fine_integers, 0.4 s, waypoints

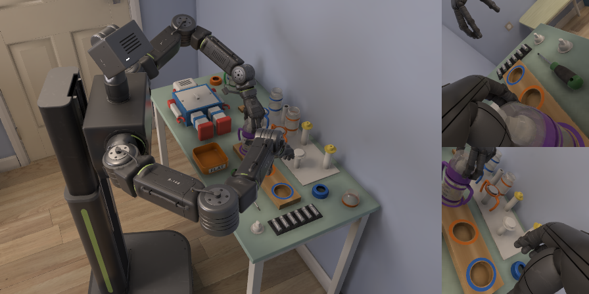R 518 -86 202, 0 0 -100, 65 76 0, 80, tips 13 -7 104, 18 85 105, 3 85 105, -11 86 102, -24 84 88. L 482 173 146, 1 0 -100, -34 94 -1, 51, tips 12 -2 104, 20 -66 105, 5 -66 104, -9 -35 47, -18 -35 42. Base. Camera 241 -1026 1147, 8 74 -67, 99 -10 0
51842,-8623,20240,10795,29470,54,8026,1263,-744,10420,1809,8542,10547,315,8542,10486,-1079,8609,10200,-2355,8438,8774,48157,17274,14616,-5417,30803,-96,5089,1215,-216,10404,2008,-6558,10503,499,-6573,10392,-873,-3519,4690,-1826,-3472,4248,0,0,0

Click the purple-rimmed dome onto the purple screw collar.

52027,-8562,20187,10800,29482,36,8031,1267,-745,10444,1802,8549,10583,314,8546,10482,-1075,8626,10197,-2350,8461,8781,48143,17471,14980,-5415,30908,-14,3564,1350,-2076,10369,1975,-5842,10456,505,-5899,10329,-892,-3537,4673,-1790,-3474,4238,-1,1,2
